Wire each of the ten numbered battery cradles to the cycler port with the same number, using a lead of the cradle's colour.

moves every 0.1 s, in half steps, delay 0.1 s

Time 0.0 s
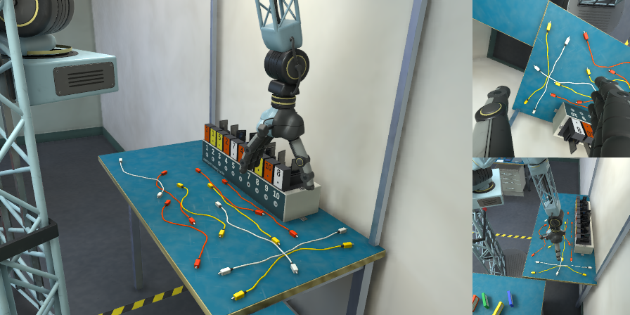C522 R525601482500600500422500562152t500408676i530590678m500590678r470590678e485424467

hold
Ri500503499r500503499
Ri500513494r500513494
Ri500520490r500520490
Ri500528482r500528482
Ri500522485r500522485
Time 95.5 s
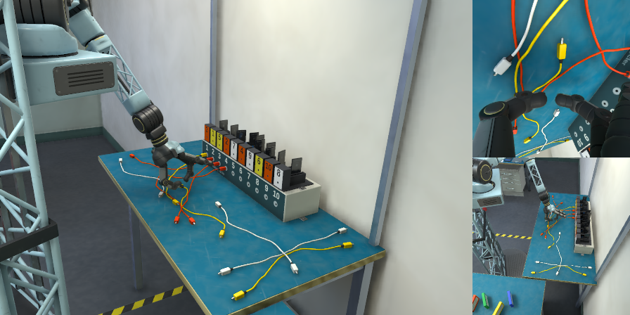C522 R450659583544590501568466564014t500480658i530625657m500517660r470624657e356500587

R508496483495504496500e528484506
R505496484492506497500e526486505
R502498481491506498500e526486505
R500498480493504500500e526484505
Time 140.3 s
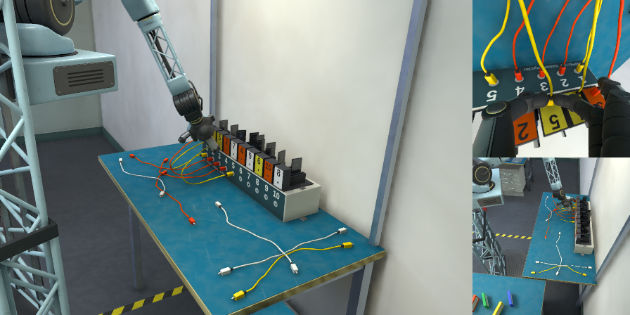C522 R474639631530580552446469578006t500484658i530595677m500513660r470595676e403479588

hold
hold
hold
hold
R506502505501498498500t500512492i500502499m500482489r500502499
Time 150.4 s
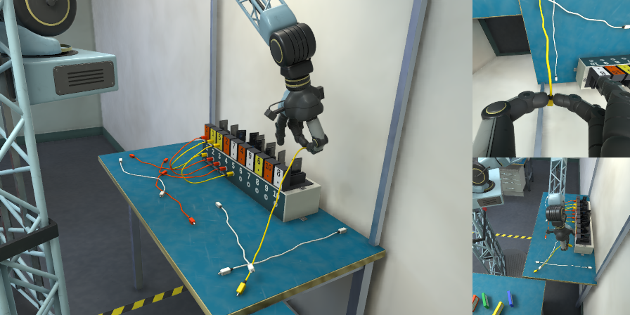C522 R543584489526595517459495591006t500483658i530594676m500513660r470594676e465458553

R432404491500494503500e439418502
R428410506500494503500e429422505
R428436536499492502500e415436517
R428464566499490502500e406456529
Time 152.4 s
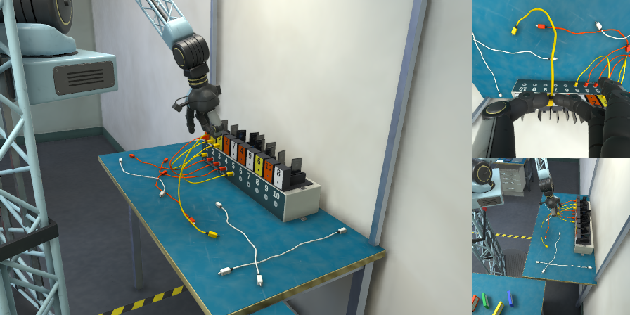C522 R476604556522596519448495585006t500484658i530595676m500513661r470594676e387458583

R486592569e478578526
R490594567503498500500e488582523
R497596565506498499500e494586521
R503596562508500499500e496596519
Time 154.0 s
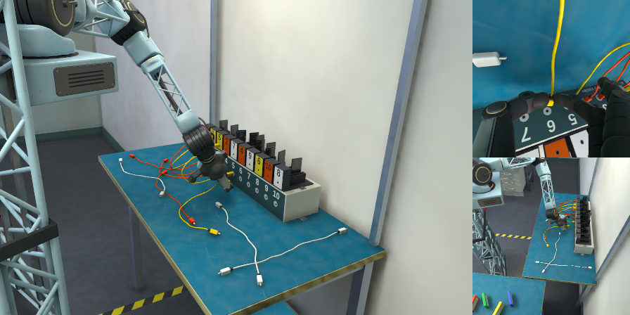C522 R486660588529580553444469577006t500484658i530594676m500513661r470594676e401517589

Rr500500501
hold
hold
R511498506
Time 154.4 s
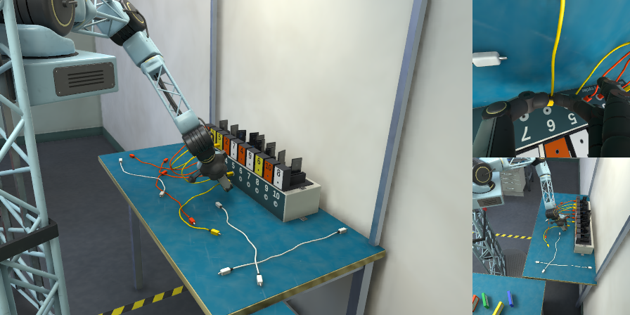C522 R486660588529579553444469577006t500484658i530594677m500513661r470595677e401517589

R523498510499498502500
R532498514498498503500
R532500517
R528498516499500502500
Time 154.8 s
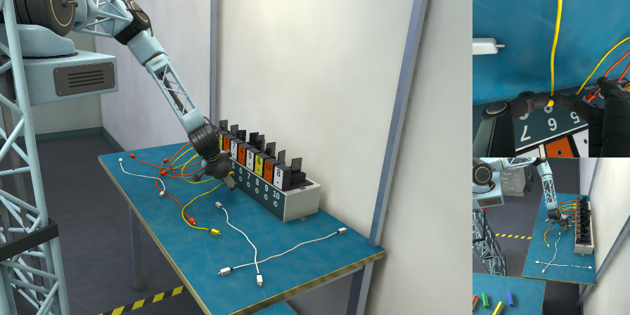C522 R492660590528580553444469577006t500484658i530594677m500513661r470594677e406516589

R523498512
R517498510
R512500507
R508500506
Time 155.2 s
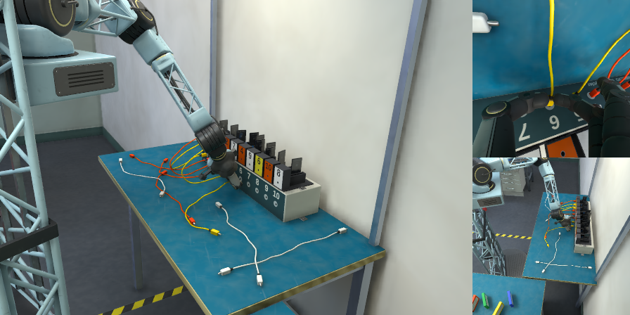C522 R496660593527581552444469577006t500484658i530594677m500513661r470594677e409515588

R508500503
Ri500501499m500491495r500500499
Rt500506497m500489494
R502500501t500507496m500488493
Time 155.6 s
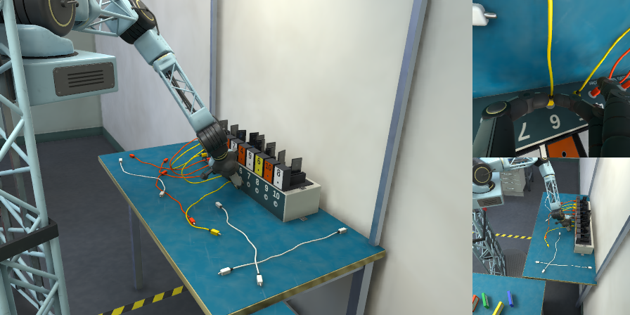C522 R496660593527581552444469577006t500484658i530594677m500513661r470594677e410515588

Rt500508496m500486493
Rt500510494i500501500m500483490r500502500
R506500505t500515491m500476484
R511500508500498500500m500475484r500501500
R513500512r500499500
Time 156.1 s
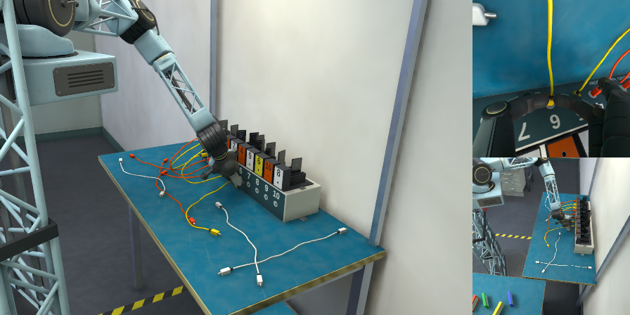C522 R497660593527581552444469577006t500484658i530596676m500513661r470596676e410515588

R516502515501496498500i500499500
R518502516501494498500r500499500
R516500515501494498500
R516500515
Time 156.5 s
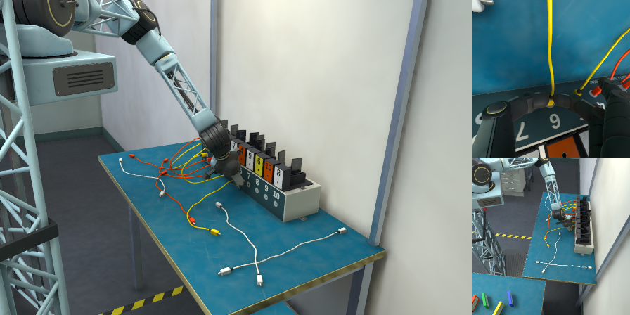C522 R498660594526580553442469575006t500484658i530595676m500514661r470595676e411516588

hold
hold
R505500506t500508496m500486493e493508500
R494500501t500501500m500499500e486504502
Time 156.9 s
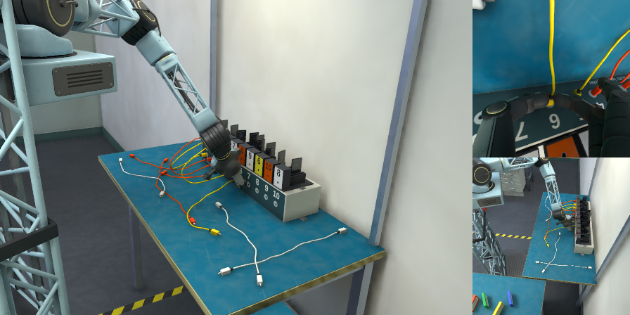C522 R498660594526580554441469575006t500484658i530595676m500514661r470594676e411516588

R491502498t500499500m500501500
R492500497500498500500
R490490490t500498500m500502500
R482478484t500497500i500505498m500503500r500506497
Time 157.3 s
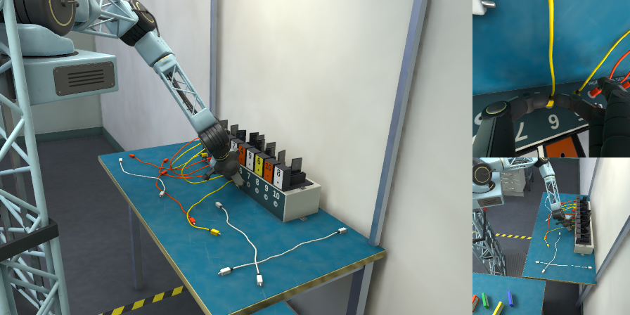C522 R497660593526580554440469574008t500483658i530595676m500515661r470594676e409517588

R472464481499494502500i500517491m500503499r500518491
R462454484497488500500i500520489r500520489
R442458494494476501500i500519488r500519488
R419468505493466500500i500515489r500512491e441480509
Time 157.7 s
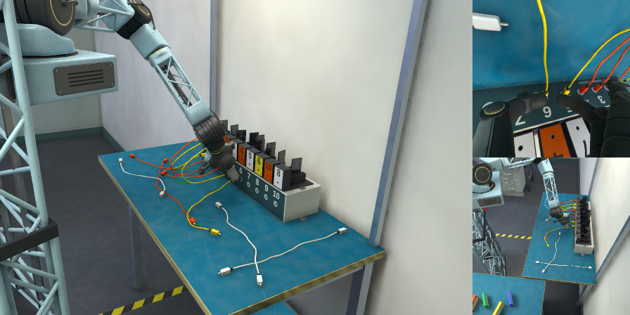C522 R488652591521581555434471569013t500481658i530613666m500517660r470614666e404510589

R408478513493460500500i500510492r500510492e432492507
R406484519493460500500i500507494r500507494e431490506
R405488527492460501500e430492503
R402488531493460500500
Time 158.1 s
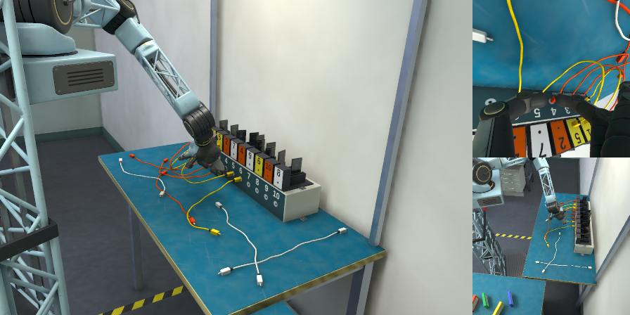C522 R472648593509583554419474553013t500481658i530623658m500517660r470623658e393509591

R396490542493460500500
R396494549493462500500e418484496
R400494557494466498500
R399496562494468498500
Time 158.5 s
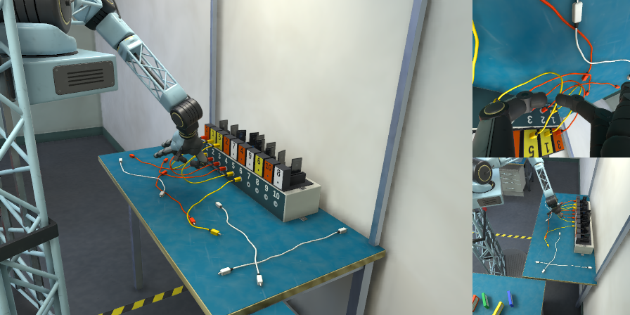C522 R450646602495586550407477530013t500481658i530624657m500517660r470624657e377506590

R401496566494470498500e424480488
R404498565495470496500e425486487
R406498569497472498500e429484485
R406498572497474498500e439484485
